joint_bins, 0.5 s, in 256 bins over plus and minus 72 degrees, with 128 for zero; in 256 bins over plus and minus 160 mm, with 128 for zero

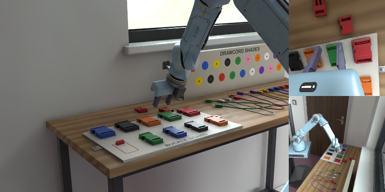R joints 10 37 -16 104 50 13 128, 627 -222 858, 50 -19 -84, -36 -93 0, 41. Torso joints 430. Base. Camera -1 738 1160, 58 -78 -24, -80 -60 -3

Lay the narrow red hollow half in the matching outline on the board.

132 145 117 100 116 152 130 146 128 128 128 128
